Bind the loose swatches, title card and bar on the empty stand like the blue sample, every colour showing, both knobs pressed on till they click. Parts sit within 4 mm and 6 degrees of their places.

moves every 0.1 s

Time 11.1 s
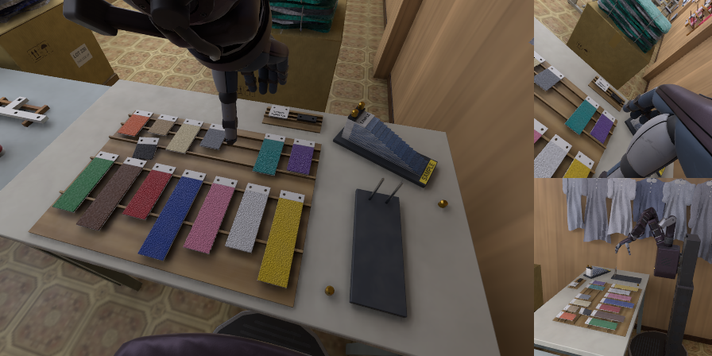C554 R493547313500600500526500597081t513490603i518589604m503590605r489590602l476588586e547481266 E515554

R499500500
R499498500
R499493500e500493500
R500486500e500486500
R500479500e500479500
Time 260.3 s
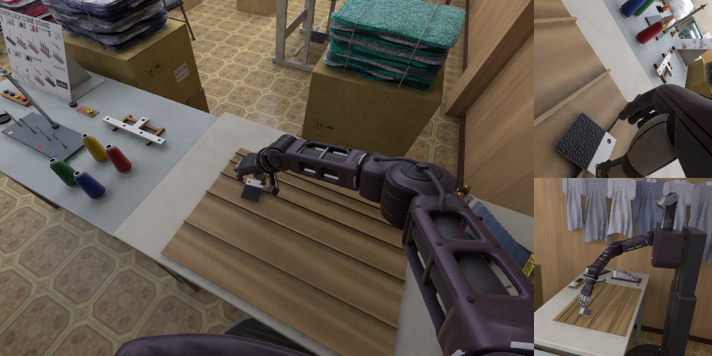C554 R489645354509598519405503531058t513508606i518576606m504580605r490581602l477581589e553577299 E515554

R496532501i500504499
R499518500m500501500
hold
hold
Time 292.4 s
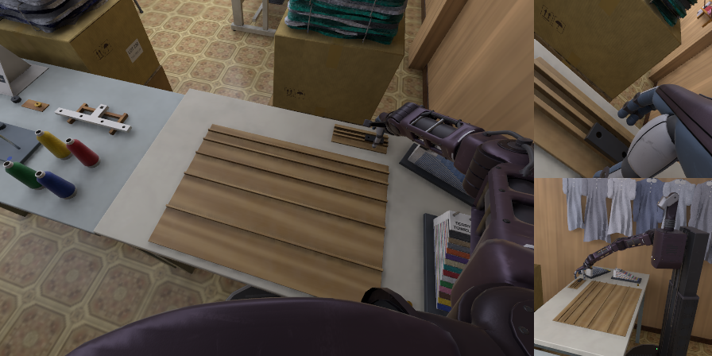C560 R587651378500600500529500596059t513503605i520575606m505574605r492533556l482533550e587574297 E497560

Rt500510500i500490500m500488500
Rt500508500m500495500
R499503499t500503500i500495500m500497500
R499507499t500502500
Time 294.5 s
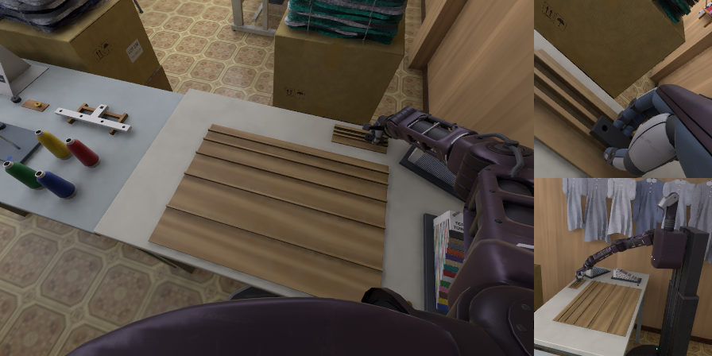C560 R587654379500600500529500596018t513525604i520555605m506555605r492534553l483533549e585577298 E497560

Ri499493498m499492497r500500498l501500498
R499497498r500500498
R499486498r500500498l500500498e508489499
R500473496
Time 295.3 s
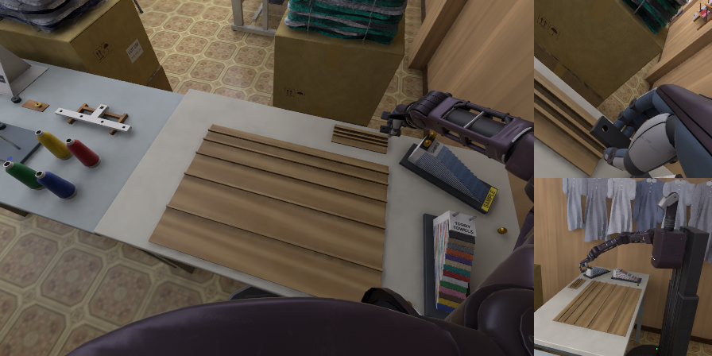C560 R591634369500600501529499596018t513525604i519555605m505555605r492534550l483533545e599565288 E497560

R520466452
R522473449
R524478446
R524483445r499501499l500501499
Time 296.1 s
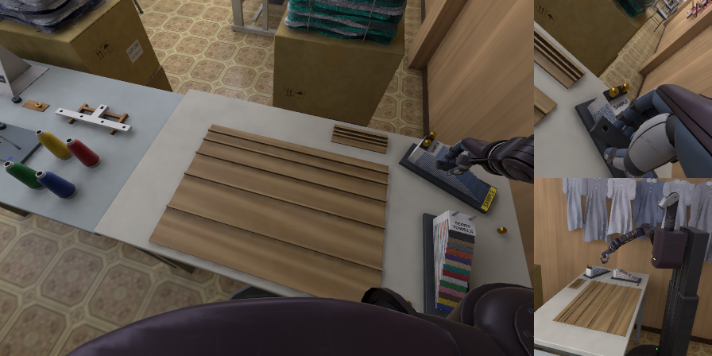C559 R611621328500600501529499596018t513525604i519555605m505554605r491535547l482535543e616548248 E497560

R524510446
R522517450e499492464
R515523463
R508523479
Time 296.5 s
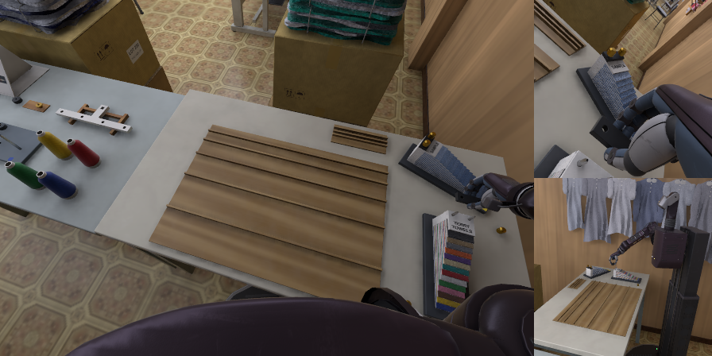C559 R619629311500600501529499596018t513525604i519555605m505554605r491535547l482535543e616544235 E497560

R503516491499501500500
R500507498
Rt500514496r500501499
hold
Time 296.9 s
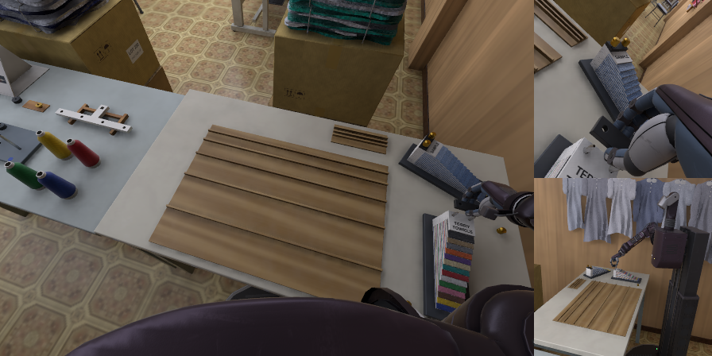C559 R619632309500600500530500596018t513525604i519555605m505555605r491536547l482535543e616545234 E497560

hold
hold
hold
R499500502
hold
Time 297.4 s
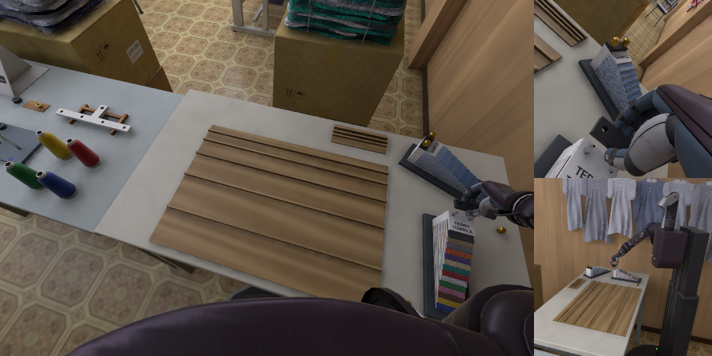C559 R619632309500600500530500596018t512525604i519555605m505555605r491536547l482535543e616545235 E497560

hold
hold
R499499497501499500500
R498499493502498500500
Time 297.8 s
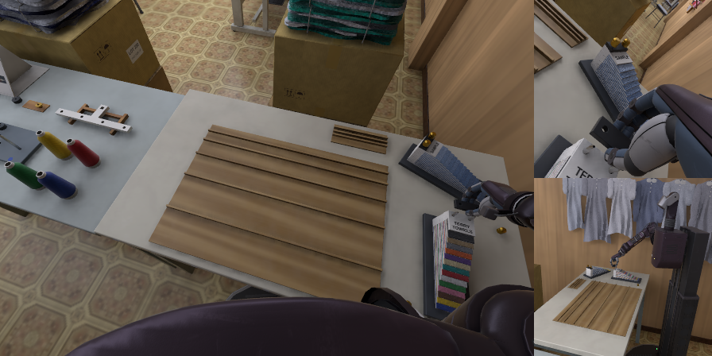C559 R619632309500600501529499596018t512525604i519555605m505555605r491536547l482535543e616545234 E497560

R498500491502498500500
R498501492502499500500
R499502494502499500500
R499503497
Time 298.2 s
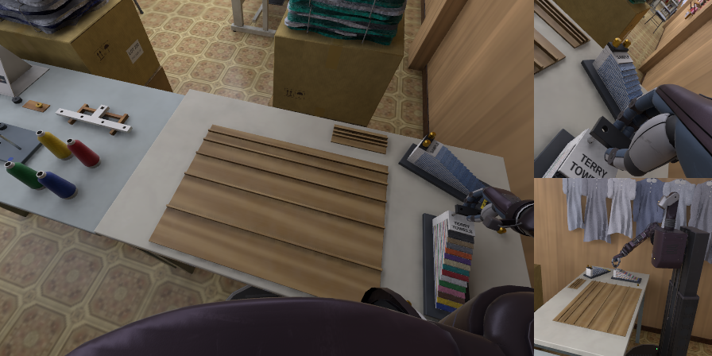C559 R619632306500600503527497596018t512525604i519555605m505555605r491536547l482535543e616545231 E497560

R499504499
R499506500
R499506500
R499506500
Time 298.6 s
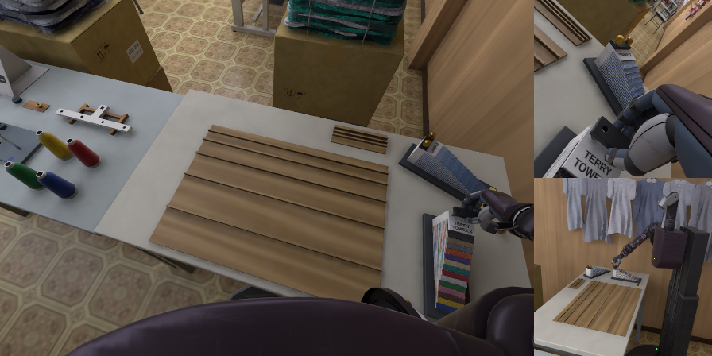C559 R619635306500600504527497596018t512525604i519555605m505554605r491536547l482535543e616547231 E497560

hold
hold
hold
R499501500
R499504500
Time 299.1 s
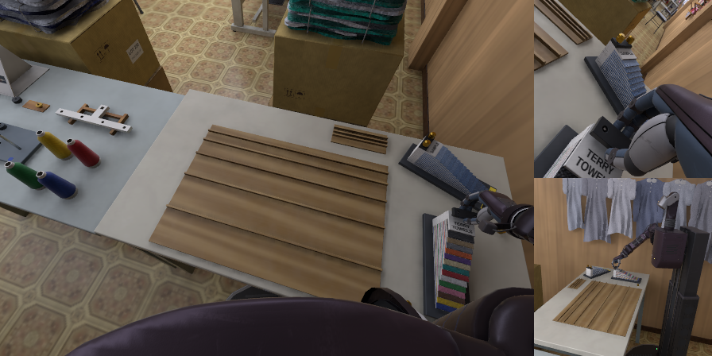C559 R619636306500600504527497596018t512525604i519555605m505554605r491536547l482535543e616547232 E497560

R499506501
R499507501
hold
hold
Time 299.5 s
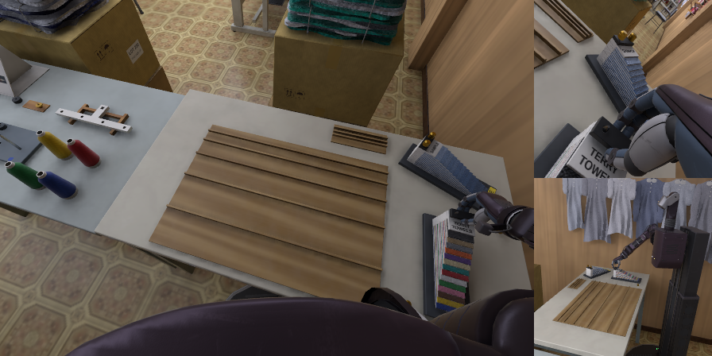C559 R619637306500600504527497596018t512525604i519555605m505554605r491536547l482535543e616549233 E497560

hold
Rt500511497i500496499m500495498
R499501500t500504499i500498499m500498499
R499500500t500499500i500501500m500501500
R499498500t500497500i500503500m500503500
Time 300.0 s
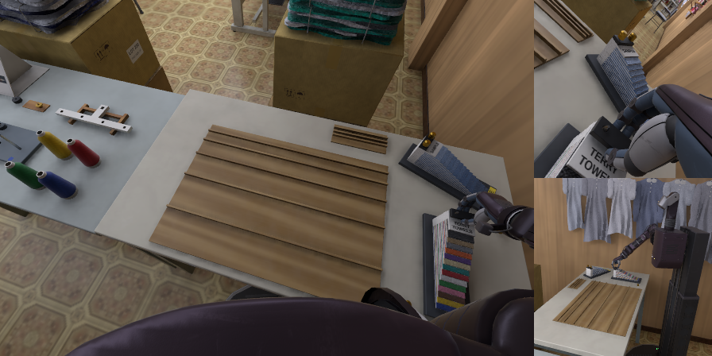C559 R619637306500600504527497596019t512524604i520556605m505555605r491536547l482535543e616548233 E497560

R500492500500501500500t500495500i500505500m500505500
R502486500500503500500t500491500i500509500m500509500r500499504l500500501
R507486500500508500500i500505500m500506500r500499503l500499505
R513489500500514500500t500495500r500498506l500499504
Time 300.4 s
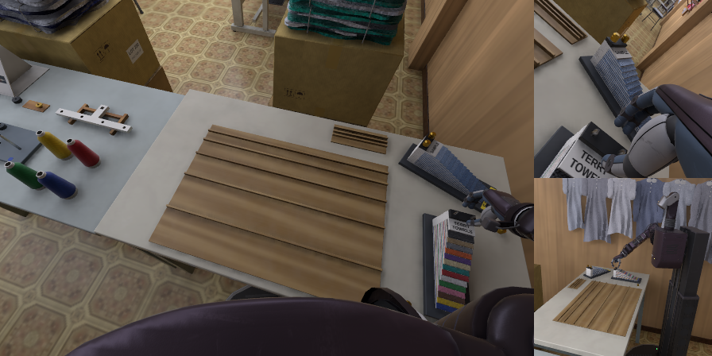C559 R621633305500600503532497595035t512516604i520563605m505563605r491535549l482534545e616546231 E497560

R517494500500518500500t500499500r500500503l500499502
R520497499499521500500r500501503l500500501
R520500499499521500500r500500502l500500501
R519501499499521500500r500500502
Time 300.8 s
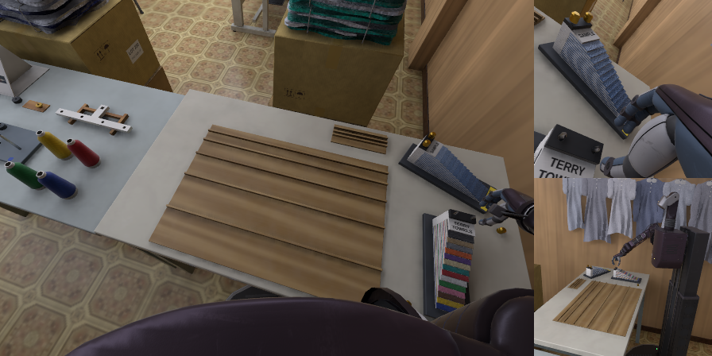C559 R628632305500600503555498583036t512515604i520563605m505564605r491535553l481534548e615547231 E497560

R520503499500521500500l500500501
R520504499500521500500r500499501l501500501
R520505499499521500500
R519505500499520500500l501500501
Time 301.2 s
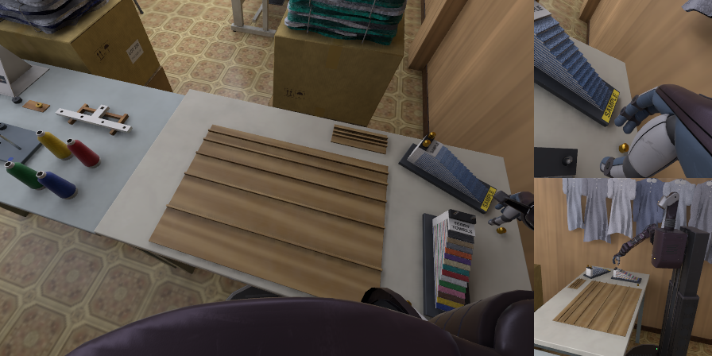C559 R637634305500600502577499564036t512515604i520563605m505564605r492534555l482534549e616549235 E497560

R520506500499520500500
R520507499499521500500
R520509499499521500500l500499501
R519511499500521500500
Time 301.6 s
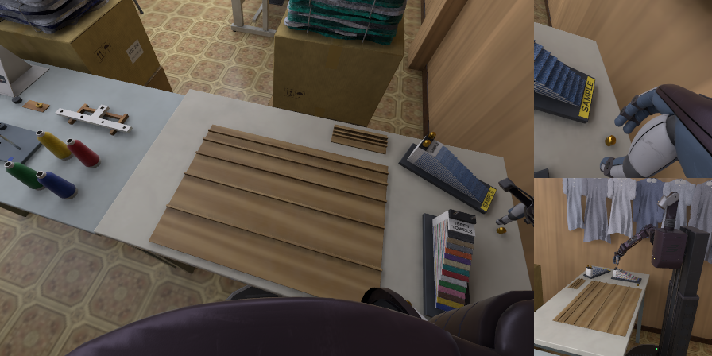C559 R645637304500600501592500540036t512515604i520563605m505564605r492534555l482533549e616550242 E497560

R520512499500521499500
R520515499499521499500
R520519499499520500500
R519524500499519500500
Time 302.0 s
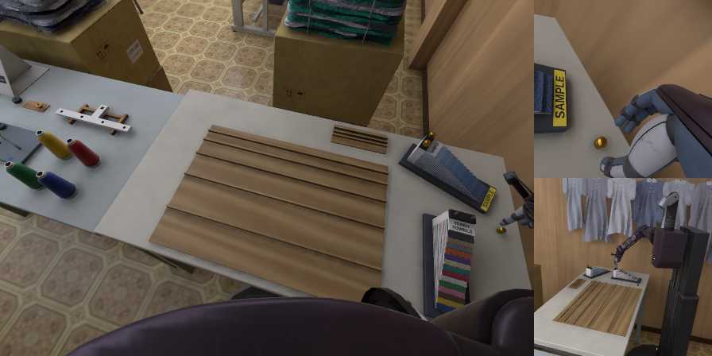C559 R653643304500600501599500512036t512515604i520563605m505564605r492534555l482533550e616552253 E497560

R514526499500515500500e493518532
R508525500500510499500e492519525
R503517499
hold
